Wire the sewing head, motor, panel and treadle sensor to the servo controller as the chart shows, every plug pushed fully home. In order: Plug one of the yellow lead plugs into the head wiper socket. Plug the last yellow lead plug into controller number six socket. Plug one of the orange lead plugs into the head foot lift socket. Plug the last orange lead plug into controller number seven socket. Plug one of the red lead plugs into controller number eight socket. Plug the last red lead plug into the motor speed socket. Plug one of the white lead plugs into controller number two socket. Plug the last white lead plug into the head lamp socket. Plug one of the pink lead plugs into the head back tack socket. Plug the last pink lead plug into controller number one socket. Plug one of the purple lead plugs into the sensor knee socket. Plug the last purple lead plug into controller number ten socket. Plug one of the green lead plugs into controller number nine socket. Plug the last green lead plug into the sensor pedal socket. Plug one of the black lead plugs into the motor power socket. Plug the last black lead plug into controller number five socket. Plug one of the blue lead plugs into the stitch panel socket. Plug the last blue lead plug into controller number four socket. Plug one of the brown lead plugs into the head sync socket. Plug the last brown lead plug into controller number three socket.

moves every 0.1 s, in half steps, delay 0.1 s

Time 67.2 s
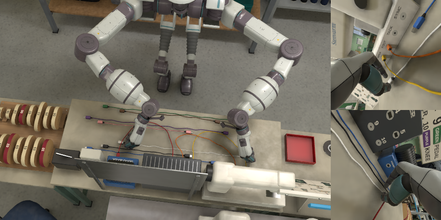C566 R449938397442581501484490402008t521538653i524578655m509554592e401861496 L616936378556582487508510599008t521462653i524422655m509445593e663869495

R472506504e483498512 L496512501
R476504503 L494510501
R480506503 L494508501
Rt502498501 L494504499
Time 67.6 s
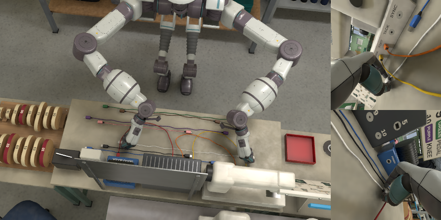C566 R445938398442581501484490402007t520539653i524578655m509554592e399861498 L616938378556582487508510599008t520462653i524422655m509445593e663870495

Le498496498
hold
R498506500t502497501 Lt503500500
Rt502500501i500499500 Lt502499500i500501500
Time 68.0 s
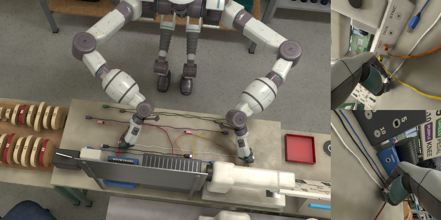C566 R445938398442581501484490402007t521539653i524578655m509554592e398861498 L615938378556581487508510599008t520462653i524422655m509445593e662869495

Rt501503500i500496500 Lt502496500i501504500
Rt501504500 Li500504500
Rt501505500i500495500 Lt501496500i500505500
Rt501500500i500499500 Lt501496500i500505500
